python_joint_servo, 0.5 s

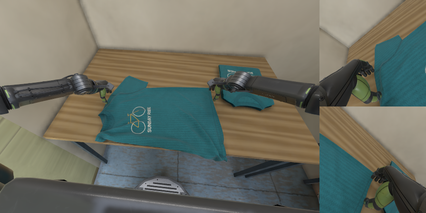R joints 83 43 -110 82 -126 38 -123, 606 -241 72, 1 0 -100, 100 9 1, 60, tips 15 9 124, 21 84 125, 4 84 125, -12 85 122, -28 87 109. L joints 78 62 -104 98 43 -44 65, 531 339 70, 1 1 -100, -100 -9 -1, 60, tips 15 -9 124, 21 -84 125, 4 -84 125, -12 -85 122, -28 -87 109. Torso joints 470. Base. Head 6 54. Camera 96 8 628, 58 6 -82, 10 -100 0
right.servo_j([1.451, 0.750, -1.917, 1.423, -2.196, 0.657, -2.150])
right.gripper.move(0.060)
right.move_thumb(0.015, 0.009, 0.124)
right.move_index(0.021, 0.084, 0.125)
right.move_middle(0.004, 0.084, 0.125)
right.move_ring(-0.012, 0.085, 0.122)
right.move_little(-0.028, 0.087, 0.109)
left.servo_j([1.354, 1.088, -1.814, 1.702, 0.749, -0.761, 1.142])
left.gripper.move(0.060)
left.move_thumb(0.015, -0.009, 0.124)
left.move_index(0.021, -0.084, 0.125)
left.move_middle(0.004, -0.084, 0.125)
left.move_ring(-0.012, -0.085, 0.122)
left.move_little(-0.028, -0.087, 0.109)
torso.move(0.470)
base.move(0.000, 0.000, 0.000)
head.move(0.098, 0.950)

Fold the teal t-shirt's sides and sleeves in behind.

right.servo_j([1.381, 0.732, -1.914, 1.376, -2.270, 0.610, -2.100])
right.move_little(-0.027, 0.087, 0.109)
left.servo_j([1.269, 1.077, -1.803, 1.698, 0.625, -0.752, 1.258])
left.move_middle(0.004, -0.085, 0.125)
left.move_ring(-0.012, -0.085, 0.121)
